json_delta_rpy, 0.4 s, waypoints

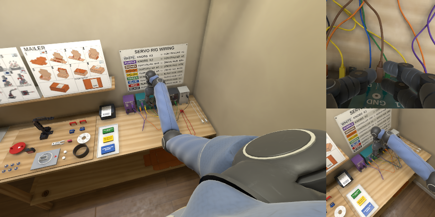R 909 -465 118, 0 0 -100, 27 96 0, 7, tips 0 -18 176, 15 13 178, -15 11 178. Base. Head -34 45. Camera 126 -50 944, 59 -39 -71, -55 -83 0

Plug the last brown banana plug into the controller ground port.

{"arm": {"position": {"x": 8.0, "y": -4.6, "z": -10.4}, "rotation": {"roll": 0.2, "pitch": -0.5, "yaw": -0.2}, "grip": 0.00, "thumb": {"thumb_x": 0.0, "thumb_y": 8.2, "thumb_z": -2.8}, "index": {"index_x": 0.0, "index_y": -6.0, "index_z": -2.6}, "middle": {"middle_x": 0.0, "middle_y": -6.6, "middle_z": -2.5}}, "head": {"pan": 0.1, "tilt": 0.0}}
